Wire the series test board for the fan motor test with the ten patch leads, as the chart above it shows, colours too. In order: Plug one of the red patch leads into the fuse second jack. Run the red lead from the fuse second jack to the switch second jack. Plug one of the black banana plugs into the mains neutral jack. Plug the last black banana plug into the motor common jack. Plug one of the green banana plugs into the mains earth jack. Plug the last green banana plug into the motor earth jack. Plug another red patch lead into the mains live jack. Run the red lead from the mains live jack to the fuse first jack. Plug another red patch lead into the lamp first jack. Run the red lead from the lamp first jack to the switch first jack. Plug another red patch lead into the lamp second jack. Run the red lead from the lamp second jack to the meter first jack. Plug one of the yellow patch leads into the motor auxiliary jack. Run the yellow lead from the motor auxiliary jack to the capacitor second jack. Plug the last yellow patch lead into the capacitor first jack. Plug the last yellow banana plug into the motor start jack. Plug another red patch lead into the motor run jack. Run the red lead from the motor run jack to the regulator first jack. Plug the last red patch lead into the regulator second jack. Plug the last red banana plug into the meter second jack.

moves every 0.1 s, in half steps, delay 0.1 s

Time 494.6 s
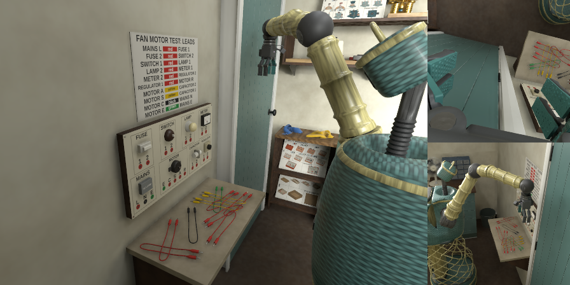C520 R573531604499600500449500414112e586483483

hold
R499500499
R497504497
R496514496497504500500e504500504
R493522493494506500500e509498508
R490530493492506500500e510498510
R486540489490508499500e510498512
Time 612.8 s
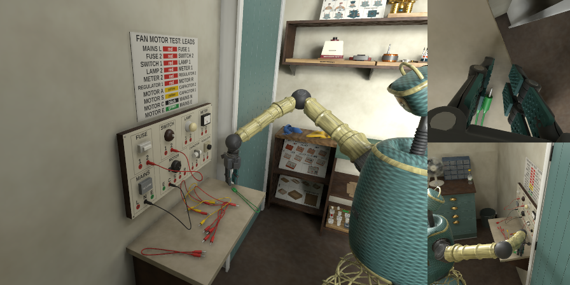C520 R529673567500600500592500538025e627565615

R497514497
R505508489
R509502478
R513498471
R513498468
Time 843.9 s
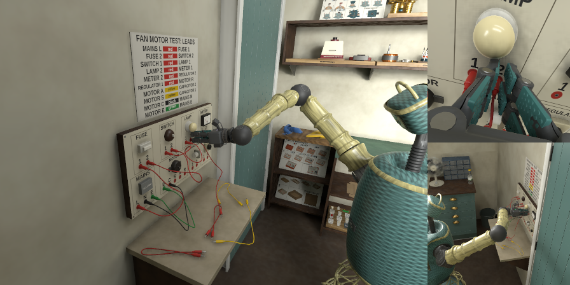C520 R482598532413521544546502589010e615555588

R485502505
R490502502502500504513
R493502502e496508504
R494502500500498503500
hold
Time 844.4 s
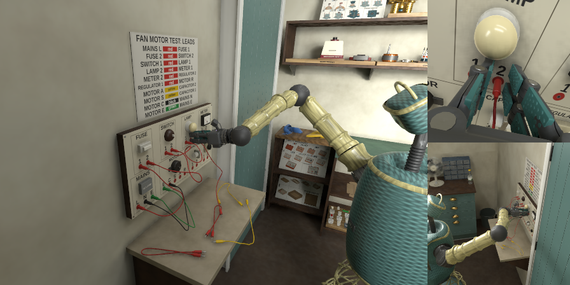C520 R481599532413520544546502589024e614555588

hold
R500498497
hold
hold
hold
R521500489
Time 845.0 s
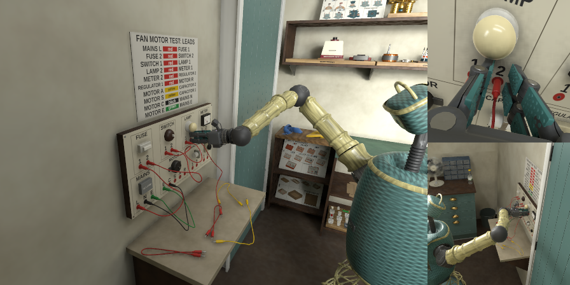C520 R481598533412519544545503589024e614556588

R545500479
R567496467e520484502
R581494458499500499503e524482501
R595496452495500490500e533476500
R603496452491500480506e541472503
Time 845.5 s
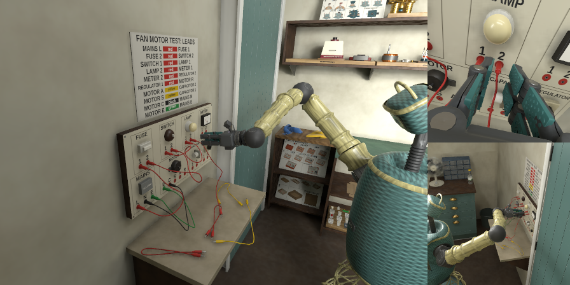C520 R497598525412521543545503589027e619552589

R608500453488498472500e547476511
R606514460486492468513e553488525
R598542480486478462500e560520559
R586568502485464458517e568554591
R563590524489456459500e565584606
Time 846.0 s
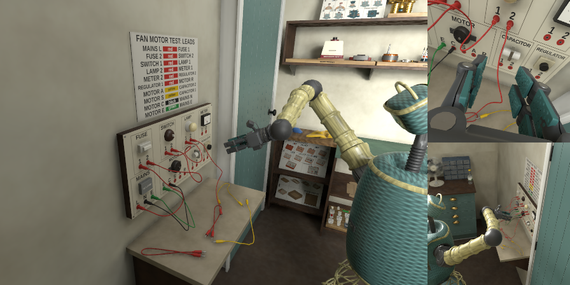C520 R525603515418548529534502594048e632550596

R543604533493450463517e560604606
R525612532496446475500e551612595
R514614526498446487512e543612582
R503618520499448499500e535614568
R493618513497450509510e530614559
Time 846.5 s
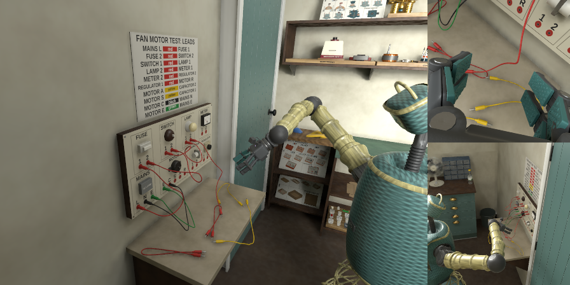C520 R534632522426567490488502599083e647576621

R485618508495450517500e526610549
R477616504492450523507e518604539
R466610493487450526500e501594528
R457598481482454527500e478582515
R454566473484468523500e460556501
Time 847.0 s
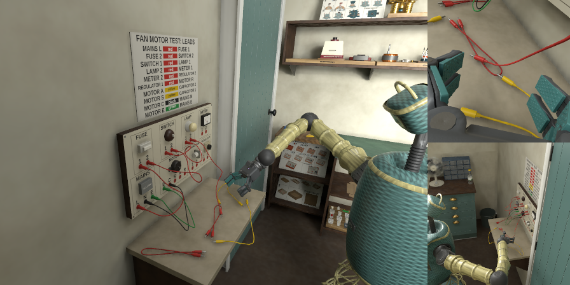C520 R527662522428550452446502584100e651603633

R457532467486480517500e452544493
R455512463489488514500e452546493
R454510462490492513500e450560492
R454510465493494507500e452560490
R459506464
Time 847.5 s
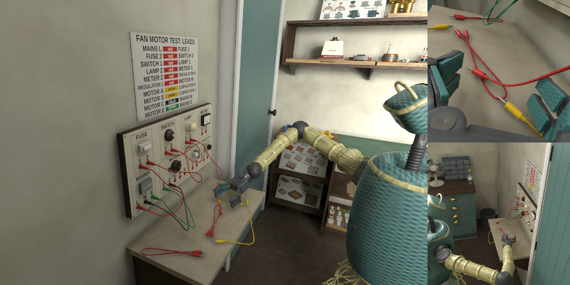C520 R515670513430535437433501575100e638616631

R475502477
R490500490
hold
hold
R493508493
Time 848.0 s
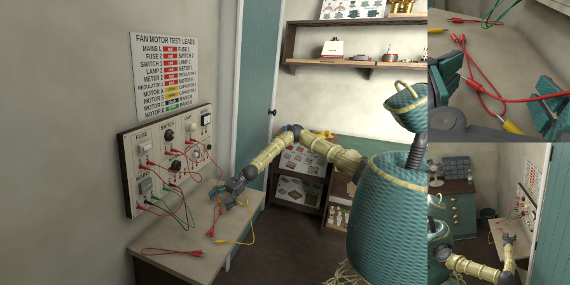C520 R510671510431534436433501574100e631621629

R486516489500500500497
R483514489
R486508492500500500489
R487500496
R489500500500500500485
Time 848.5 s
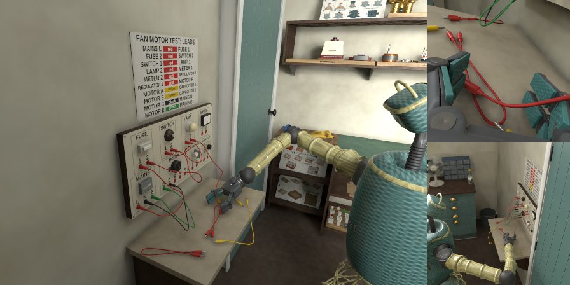C520 R507673508431534436433501574087e628624628

R490498505
R490496507501498501487
R490496510
R493496507500498500500
R502498504
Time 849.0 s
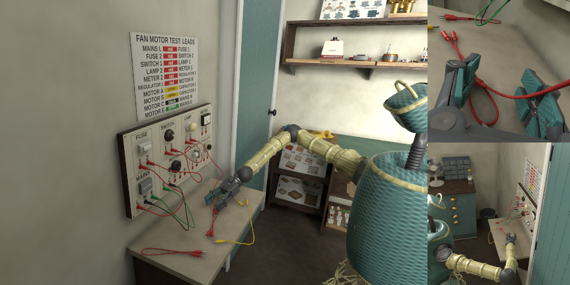C520 R504673510431534436432501573062e626621627

R509496503
R510498501
hold
hold
hold
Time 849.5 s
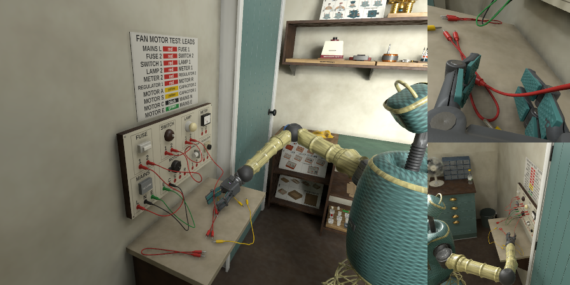C520 R505672510432534435432501573062e628619627

hold
hold
R496500499499496501534
R491502495497492503540
R484504479497492503540
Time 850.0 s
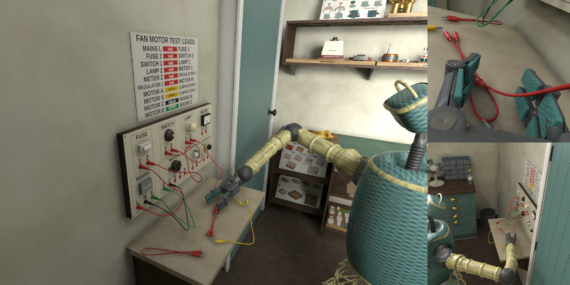C520 R504672510433533434430501572068e627619627

R478506465497492503534
R478506462497492503500
R481504471499494501492
R488500489500500500500
R496498504500504500475
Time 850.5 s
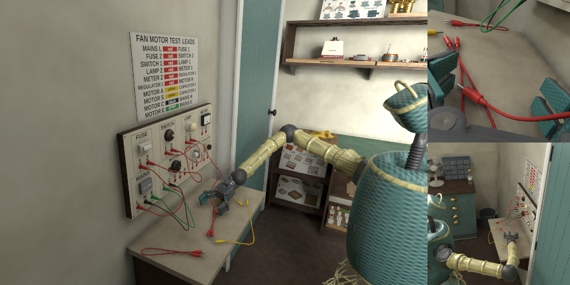C520 R499674503436530429426501567104e619620623

R505496518500508500500
R509496525500512500472
R512496525500514500500
R512496522500514500481
R508496518500512500500
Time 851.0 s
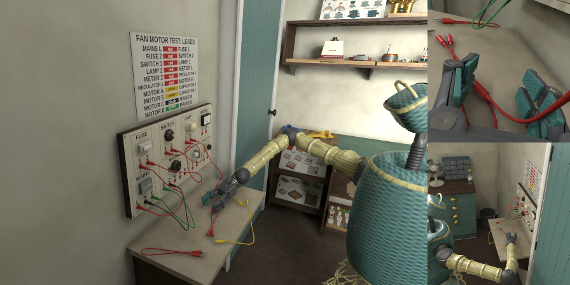C520 R501673508430530435432501574063e624626626

R503496514500510500500
R502498507
hold
hold
hold
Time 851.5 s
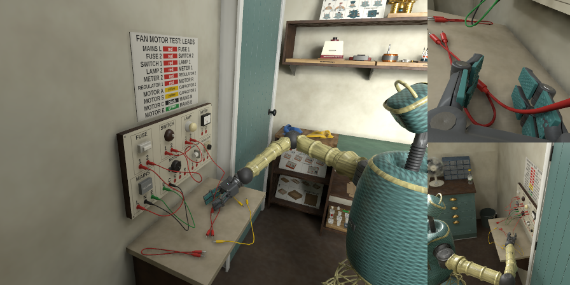C520 R502673511427531439437501577054e628631628

hold
R504500501497494503504
R507498501495488506506
R504498496493482507500
R500500489495476509500
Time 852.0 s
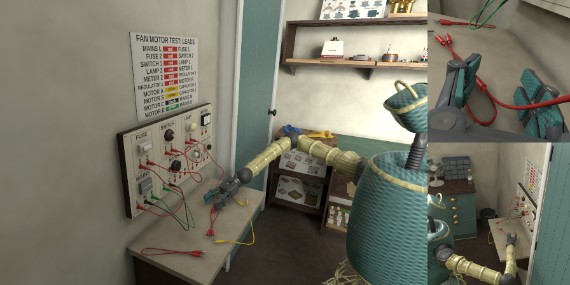C520 R503672511429527434432501573060e629631629

R495502482495474509500
R495502482495476506500e465456478
R495502490496486502500e480464486
R498498496500496500497
hold
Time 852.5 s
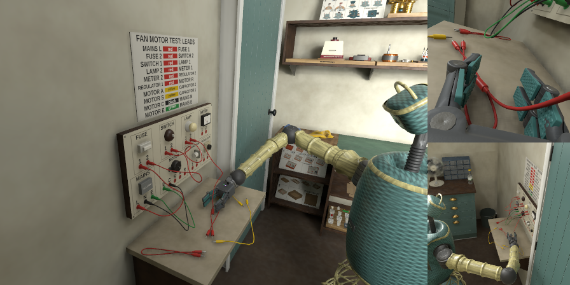C520 R502673508441520422420501560060e623622625

R500500500500500500500
hold
hold
hold
R496498502500500500540
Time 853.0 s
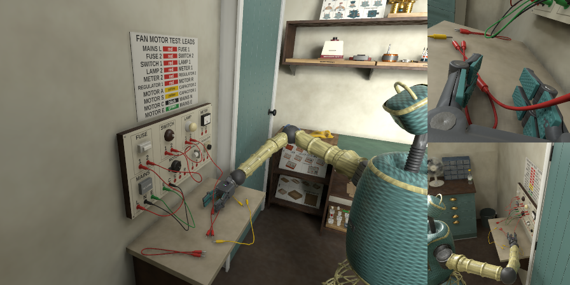C520 R502673508441520422420501560057e623622625

R492498503500500500540
R486500500500500500540
R483500495500500500525
R483500489
R487498488
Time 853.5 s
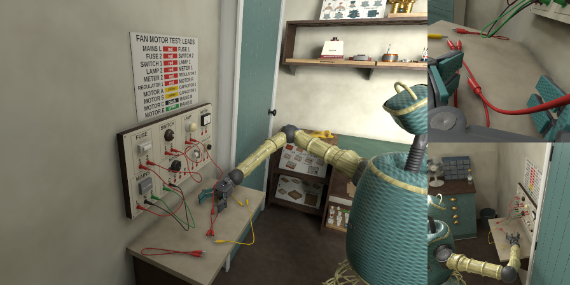C520 R498673508441520421420501560100e621621624

R493498490
hold
hold
R500500500500500500476
hold
